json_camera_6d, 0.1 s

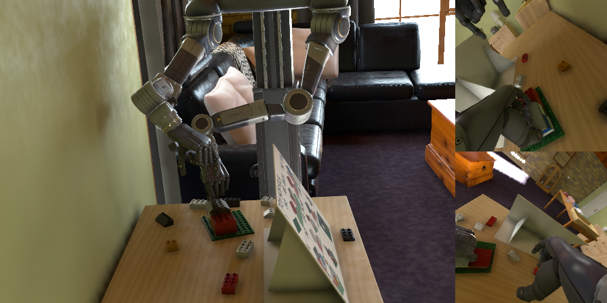R -75 53 1545, 8 94 32, 97 0 -25, 52, tips 15 1 124, 15 93 125, 6 44 74, -10 40 66, -21 39 59. L -47 155 1752, 8 95 32, -24 -29 93, 37, tips 14 -12 124, 15 -84 125, 6 -45 63, -10 -43 56, -22 -42 51. Base. Camera 777, -8 -94 -32
{"right": {"position": [-0.075, 0.053, 1.545], "rotation": [0.234, -0.332, 0.914, 0.969, 0.005, -0.246], "gripper": 0.052, "thumb": [0.015, 0.001, 0.124], "index": [0.015, 0.093, 0.125], "middle": [0.006, 0.044, 0.074], "ring": [-0.010, 0.040, 0.066], "little": [-0.021, 0.039, 0.059]}, "left": {"position": [-0.047, 0.155, 1.752], "rotation": [-0.967, 0.151, -0.205, -0.241, -0.290, 0.926], "gripper": 0.037, "thumb": [0.014, -0.012, 0.124], "index": [0.015, -0.084, 0.125], "middle": [0.006, -0.045, 0.063], "ring": [-0.010, -0.043, 0.056], "little": [-0.022, -0.042, 0.051]}, "base": [0.000, 0.000, 0.000]}

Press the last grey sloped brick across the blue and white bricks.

{"right": {"position": [-0.075, 0.052, 1.545], "rotation": [0.234, -0.332, 0.914, 0.969, 0.006, -0.246], "gripper": 0.052, "thumb": [0.014, 0.001, 0.124], "index": [0.014, 0.093, 0.125], "middle": [0.006, 0.044, 0.074], "ring": [-0.010, 0.040, 0.065], "little": [-0.021, 0.039, 0.060]}, "left": {"position": [-0.047, 0.157, 1.752], "rotation": [-0.967, 0.150, -0.205, -0.241, -0.290, 0.926], "gripper": 0.022, "thumb": [0.018, -0.047, 0.116], "index": [0.018, -0.048, 0.117], "middle": [0.006, -0.045, 0.062], "ring": [-0.011, -0.042, 0.056], "little": [-0.021, -0.041, 0.051]}, "base": [0.000, 0.000, 0.000]}
